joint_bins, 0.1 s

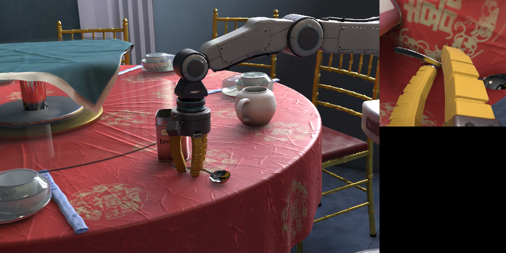R joints -6 75 31 71 120, 666 62 766, 4 0 -100, -91 41 -4, 20. Torso joints 399. Camera 915 1210 1254, -20 -93 -31, -97 23 -5

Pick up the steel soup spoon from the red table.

128 128 128 128 128 22 128
